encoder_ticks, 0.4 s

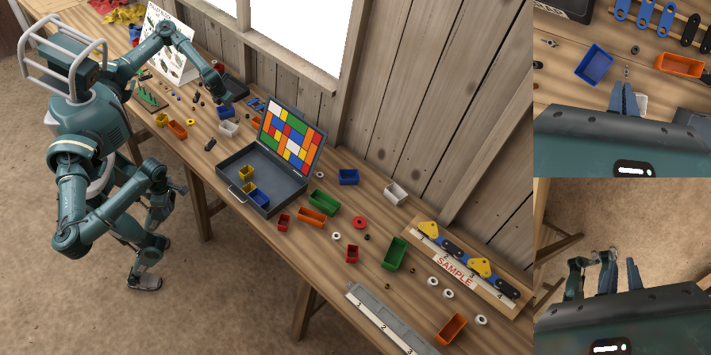R joints 90 76 -73 124 -81 105 -131, 349 -321 181, 0 -1 -100, 0 -100 1, 16. L joints 116 49 -125 104 -99 75 -78, 507 310 109, 25 27 -93, 75 -66 1, 3. Torso joints 381. Base. Camera 694 -1077 1274, -1 64 -77, 100 2 1
3069,2912,1222,3458,1128,3238,556,16,3367,2610,627,3234,923,2905,1164,3,381,0,0,2048

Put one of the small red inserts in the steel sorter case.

3069,2912,1222,3458,1128,3239,557,16,3366,2842,658,3260,826,2945,1013,6,381,0,0,2048
